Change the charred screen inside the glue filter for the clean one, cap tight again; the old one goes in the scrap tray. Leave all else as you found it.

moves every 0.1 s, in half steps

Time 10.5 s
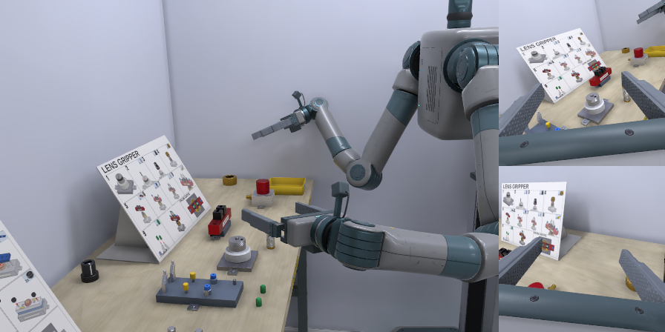C515 R507584671409529470478526594128e599616632 L510590484450507586586511549128e623602452

R501498502 L503498503
B500503500
B498511500
R503498500 B496522500
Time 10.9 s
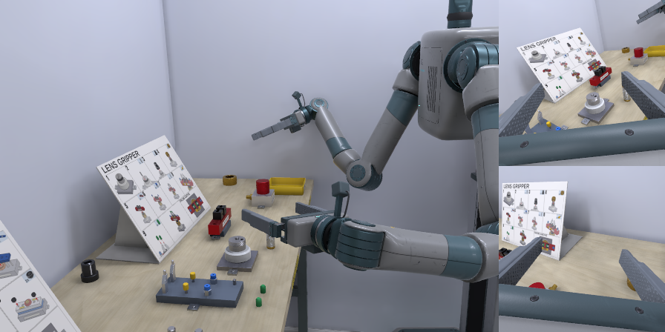C515 R507585669409529470478527594128e599616630 L510589482450507586586511549128e623602450

L503498495 B494534500
B493545500
B492553500
B491560500
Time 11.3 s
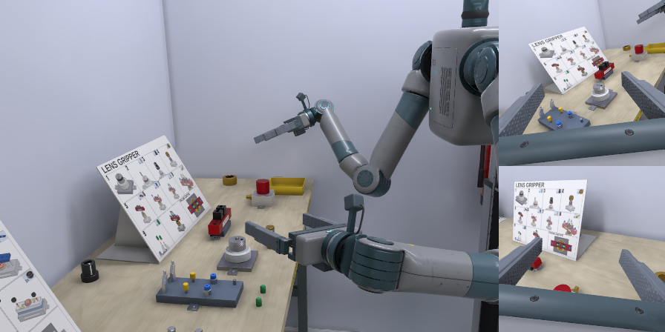C515 R509584649409529470477526594128e601616613 L512589462450507586586511549128e625602433

B490564500
B489567500
L503498500 B489568500
B489567500
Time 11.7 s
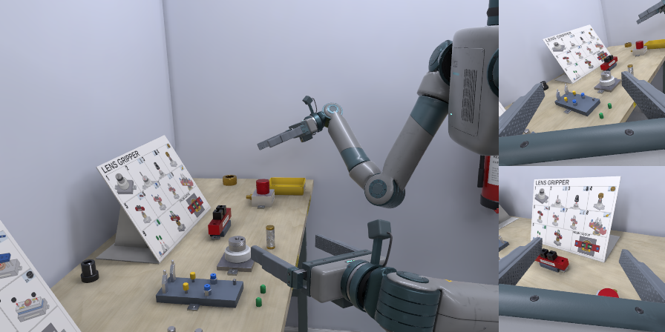C515 R511584621409529470478526594128e603616585 L514589434450507586586511549128e627602406

B490563500
B491557500
B492550500
B494542500
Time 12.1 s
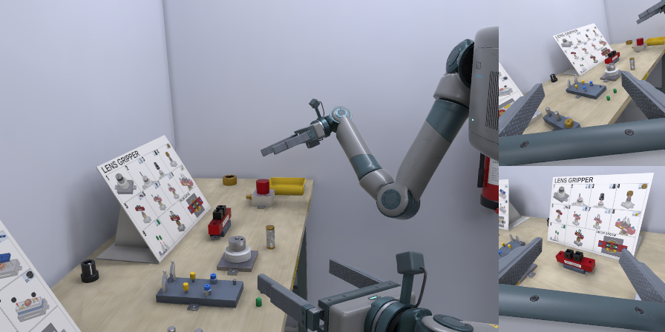C515 R513584598409529470478526594128e606616561 L516590411450507586586511549128e629602381

B495532501
B497520501
hold
hold
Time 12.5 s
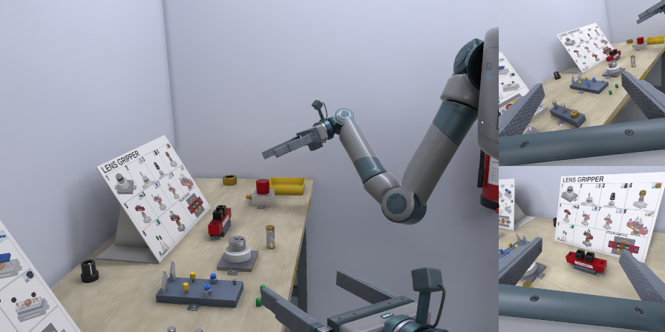C515 R514584590409529470478526594128e606616552 L517590403450507586586511549128e630602372

hold
hold
hold
hold
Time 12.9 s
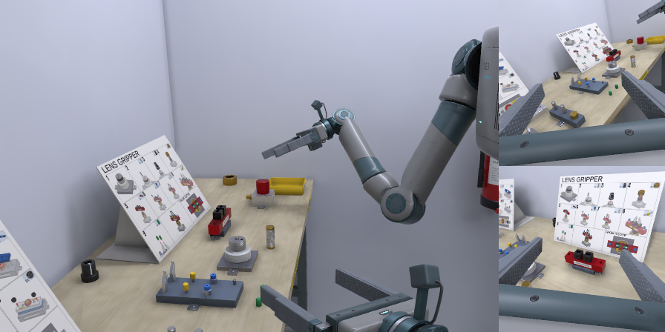C515 R514584591409529470477526594128e606616552 L517590404450507586586511549128e630602372

hold
hold
hold
hold
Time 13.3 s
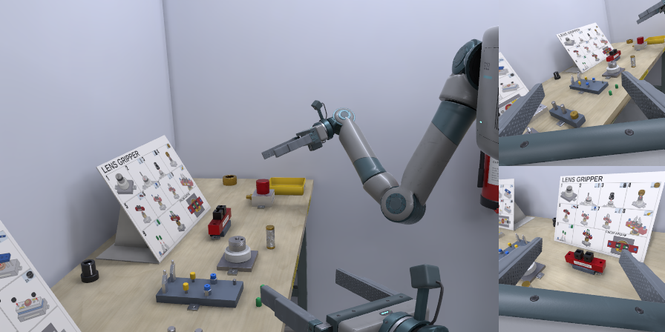C515 R514584591409529470477526594128e606616552 L517589404450507586586511549128e630602372

hold
R498520525518494482460
R492542552538488465460
R488562584554482449460
R486572601557478443485
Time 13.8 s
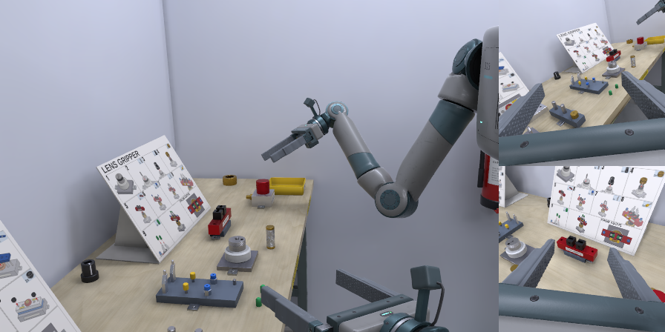C515 R512590597416547472475514596086e604615565 L517590404450507586586511549128e630602372

R487574608556474439500
R489572610553470439500
R491572610552468437500
R494570610547466438500
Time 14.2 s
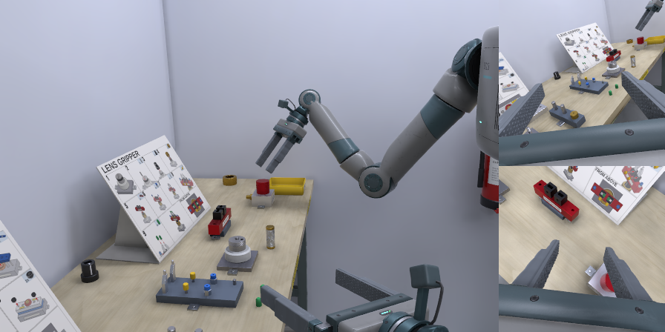C515 R509602614443580480461495592074e598606591 L517590404450507586586511549128e630602372

R496562600543462437500e461406630
R500552589539460435500e464392631
R506540571535460436500e464378628
R511528556529462438500e463370611
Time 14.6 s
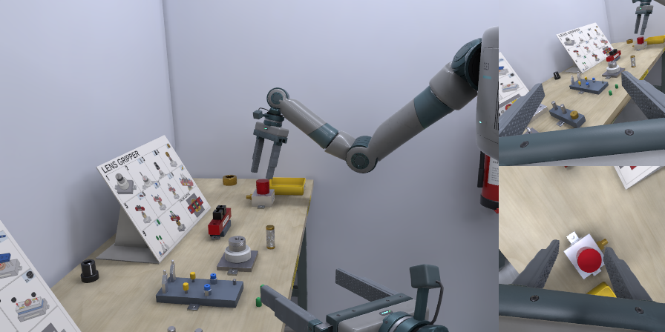C515 R508611628475596491442493581074e592589613 L517590404450507586586511549128e630602372

R514516538519472455500e469398574
hold
R505500506503494492500
hold
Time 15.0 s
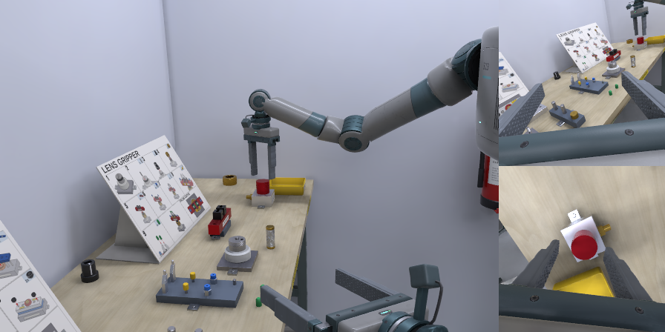C515 R510614634500600500429500571074e589577622 L517590404450507586586511549128e630602372

hold
R502500499
hold
hold
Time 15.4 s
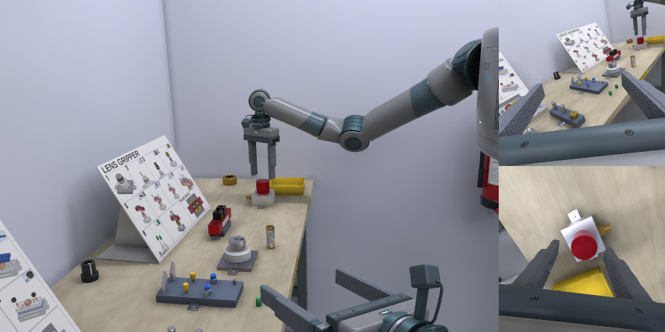C515 R510614634500600500429500571074e589577622 L517589404450507586586511549128e630602372

hold
R504498499
hold
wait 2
R501510507500500500492e503492510
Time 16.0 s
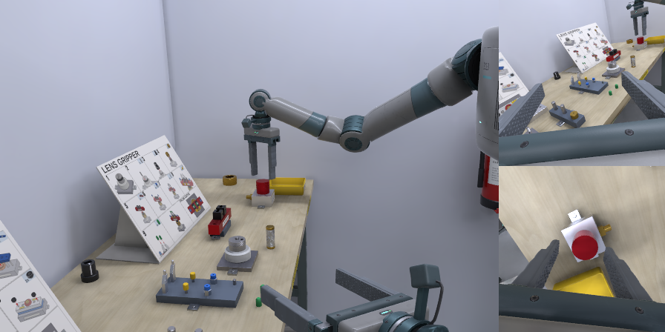C515 R510614634500600500429500571074e589577622 L517589404450507586586511549128e630602372

R500524513e510490518
R502542514e513496515
R504554507
R503554503
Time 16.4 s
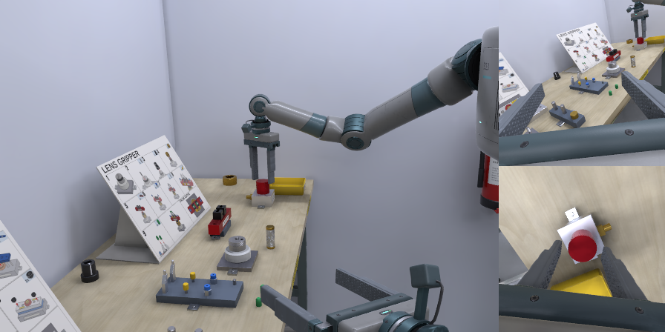C515 R510620636500600500429500571066e591576625 L517589404450507586586511549128e630602372

R502546499
R502530499
R503518500
hold
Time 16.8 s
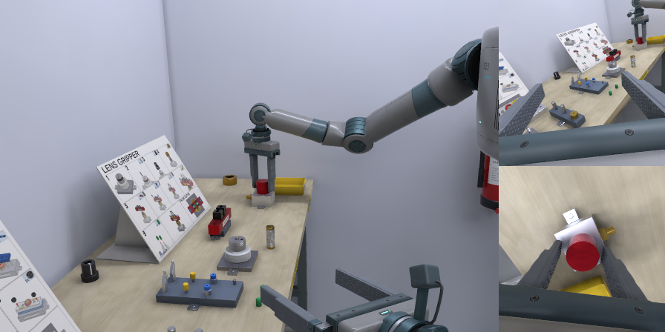C515 R510627635500600500429500571066e592579624 L517589404450507586586511549128e630602372

hold
hold
R503498500498500501460
R502498499498500501460
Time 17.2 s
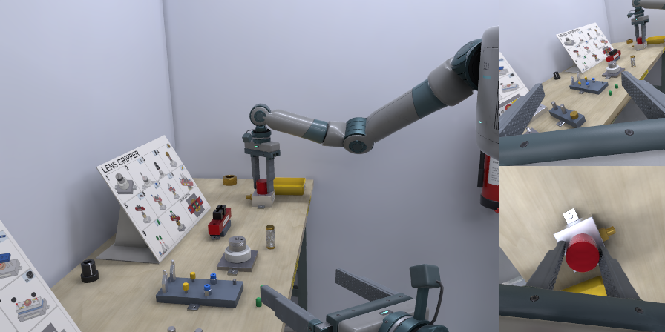C515 R510627636500600500429500571046e592579624 L517589404450507586586511549128e630602372

R503498500500500500460
R503498500500500500490
R503498500500492500490
R503498500500454500490
R503498500500408500500
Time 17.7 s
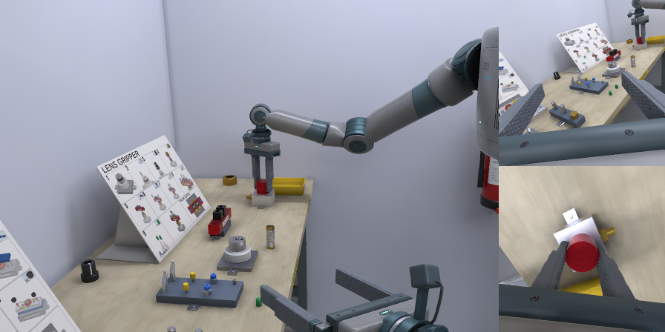C515 R510627636500600500426500567046e592579624 L517589404450507586586511549128e630602372

R503498500500372500500
R504498499500356500500
R504498499500352500500
R506498498500352500500e508468530
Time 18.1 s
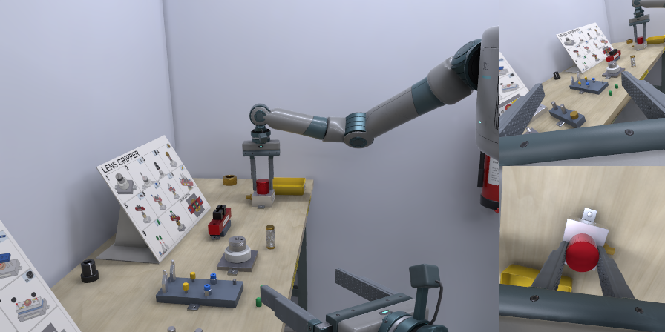C515 R509627636500600500400500498046e593575628 L517589404450507586586511549128e630602372

R506498498500354500500
R506498498500354500500
R509498498500352500500
R509498498500352500500
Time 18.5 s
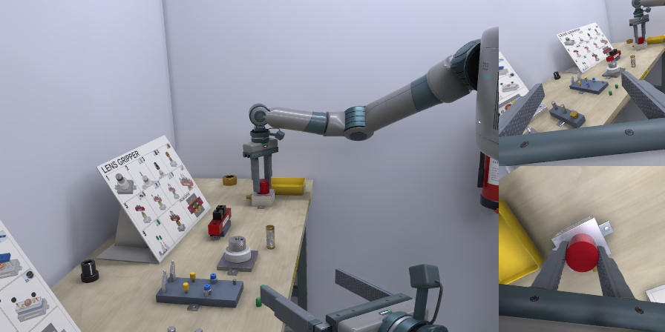C515 R509627636500600500426500432046e594570633 L517590404450507586586511549128e631602372

R510498499500352500500
R510498499500354500500
R511498501500352500500
R511496501500354500500
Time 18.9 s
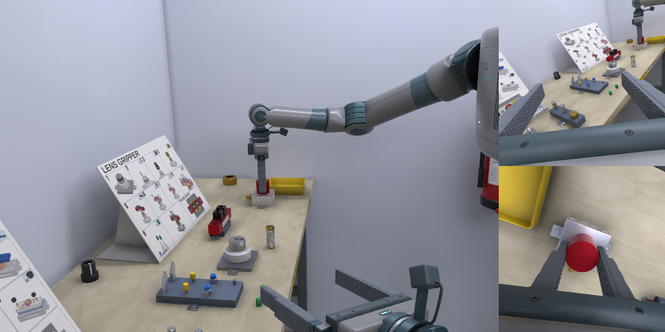C515 R509627635500600500501500400046e595566635 L517590404450507586586511549128e631602372

R511496504500352500500
R511496504500354500500
R510496505500352500500
R511496507500354500500
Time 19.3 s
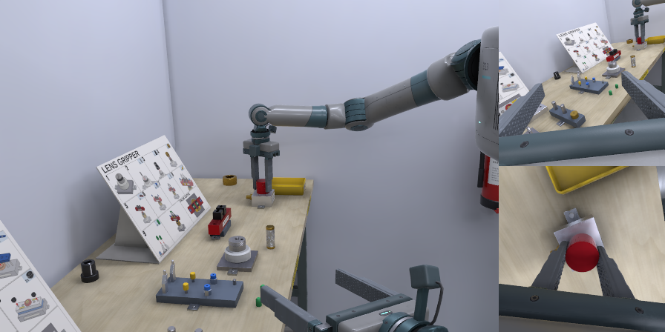C515 R509627635500600500581500442046e595563638 L517590404450507586586511549128e631602372

R509494508500354500500
R509494508500354500500
R508494509500354500500
R506494508500354500500
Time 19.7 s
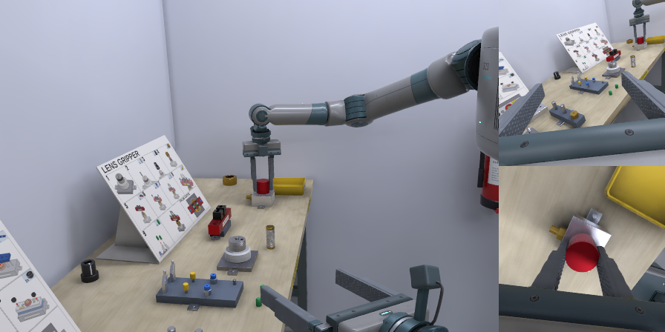C515 R510627634500600500598500521046e595560639 L517590404450507586586511549128e631602372

R505494509501354502500e495474510
R505492509501360502500
R504492507501398502500
hold
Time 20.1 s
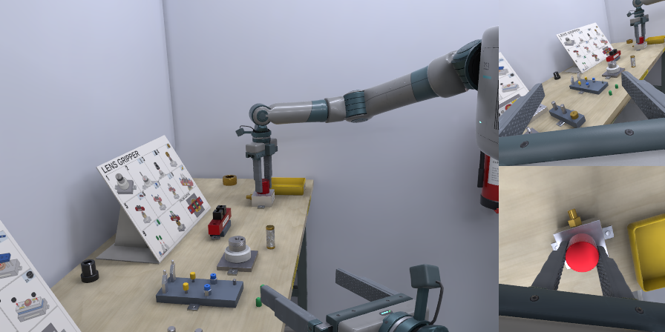C515 R510627635500600500561500579046e595556641 L517589404450507586586511549128e630602372

hold
hold
hold
hold
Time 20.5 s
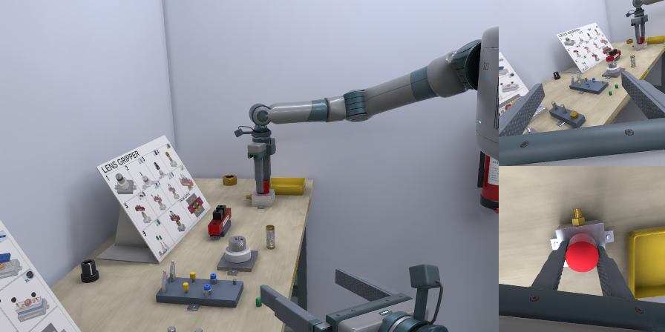C515 R510627635500600500548500588046e595556641 L517589404450507586586511549128e630602372

R502492506501500502514
hold
hold
hold
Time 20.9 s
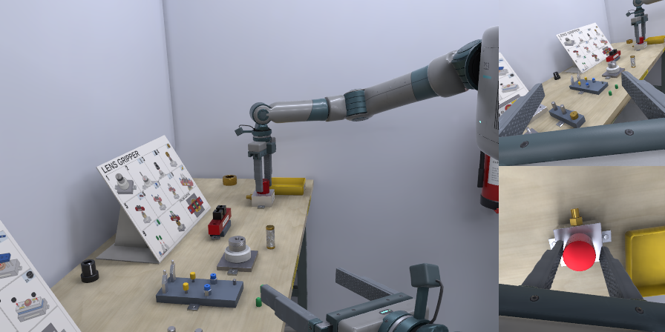C515 R510626636500600500548500588060e596556641 L517589404450507586586511549128e630602372

R502500499500524500500
R502500499500570500500
R502500499500612500500
R502498499500636500500
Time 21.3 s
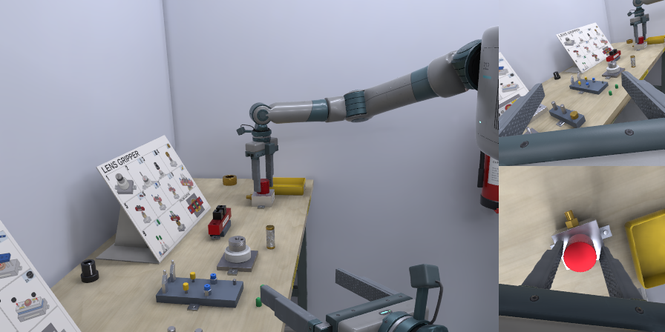C515 R510626636500600500572500570060e595557641 L517589404450507586586511549128e630602372

R503498500500644500500
R500498500500646500500
R500500500500646500500
R502500499500646500500
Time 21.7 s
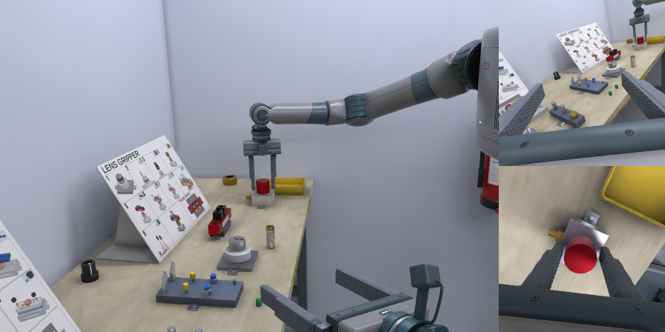C515 R510626635500600500600500495060e595560639 L517589404450507586586511549128e630602372

R503500500500646500500
R503498500500646500500
R503498500500646500500e494516487
R502498499500646500500
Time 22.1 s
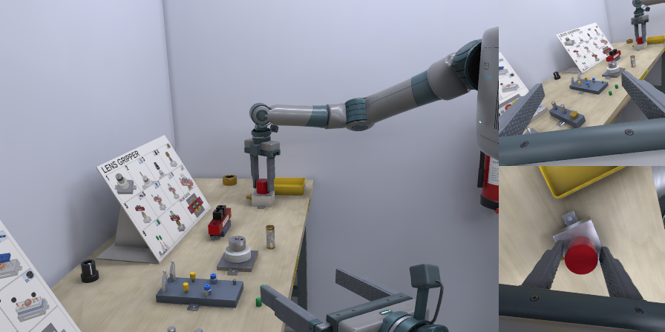C515 R510626635500600500564500423060e595563637 L517589404450507586586511549128e630602372

R502498499500646500500
R502500499500646500500
R502498499500646500500
R502500499500646500500
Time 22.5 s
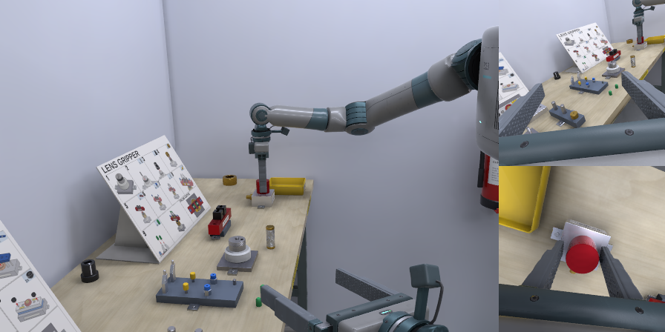C515 R510626635500600500486500401060e595567635 L517589404450507586586511549128e630602372

R503500500500646500500
R500498500500646500500
R502498499500646500500e490522477
R502500499500648500500
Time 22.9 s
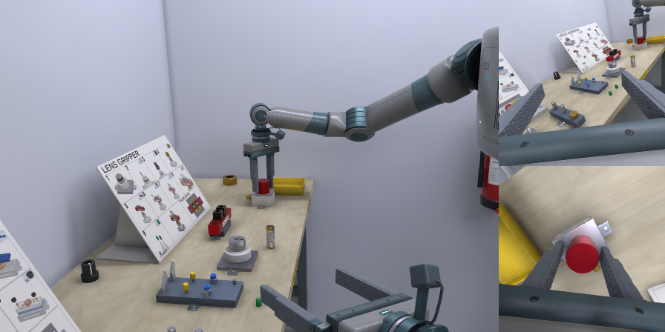C515 R510626635500600500417500444060e594571631 L517589404450507586586511549128e630602372

R503500500500648500500
R503500500500646500500
R503500500500646500500
R502498499500646500500e487524469
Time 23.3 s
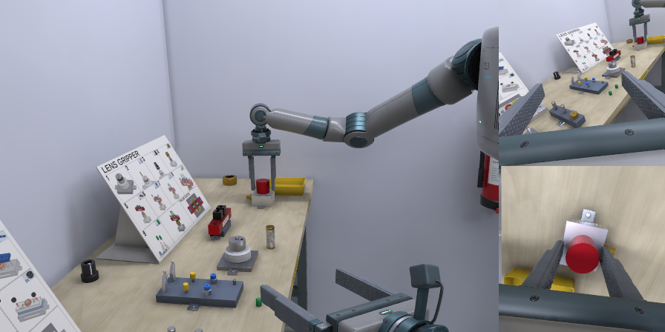C515 R510627635500600500403500523060e593576627 L517589404450507586586511549128e630602372

R502498499500622500500
R503498500500578500500
hold
hold
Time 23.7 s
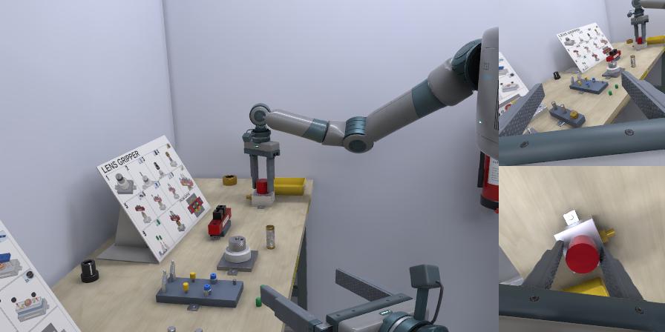C515 R510627635500600499429500570060e592578624 L517589404450507586586511549128e630602372

R501498502500500500460
R501498502500500500460
R500498500500500500460
R502498499500500500490
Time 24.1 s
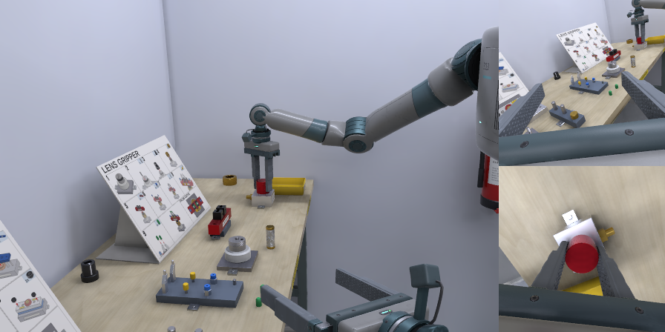C515 R510627635500600500429500571046e592578624 L517589404450507586586511549128e630602372

R502498499500474500490
R502498499500430500490
R502498499500388500500
R502498499500364500500
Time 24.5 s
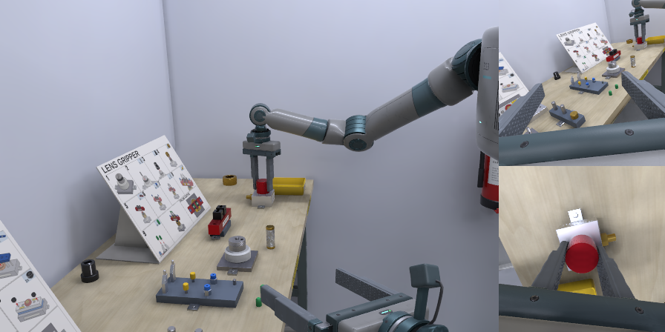C515 R510627635500600500412500547046e592577626 L517589404450507586586511549128e630602372

R502498499500356500500
R503498500500354500500
R504498499500354500500
R504498499500354500500
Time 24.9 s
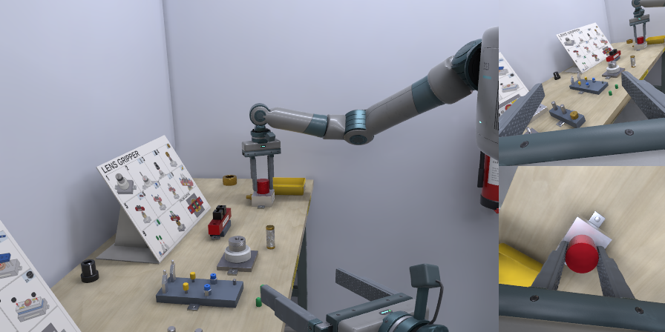C515 R509627635500600500406500467046e593572630 L517589404450507586586511549128e630602372

R504498499500354500500e504470523
R503498497500354500500
R504498499500354500500
R504498499500354500500
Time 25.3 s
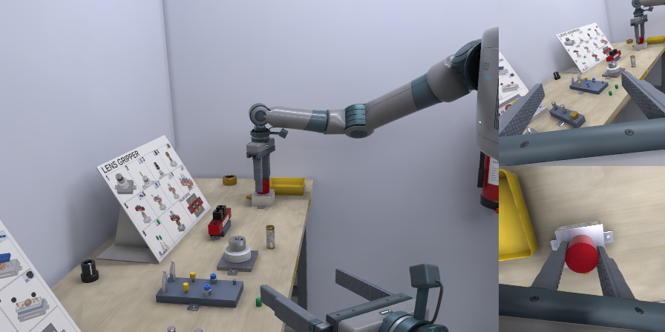C515 R509627635500600500451500413046e594568634 L517589404450507586586511549128e630602372

R504498499500354500500
R504498499498352501500
R504496499498352501500
R504496499498352501500
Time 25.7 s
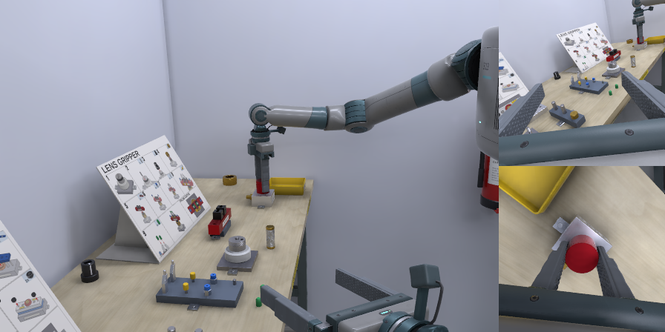C515 R509627635500600500542500409046e595564636 L517589404450507586586511549128e630602372

R504496499498354501500
R503496500500354500500
R503496500500354500500
R503494500500354500500
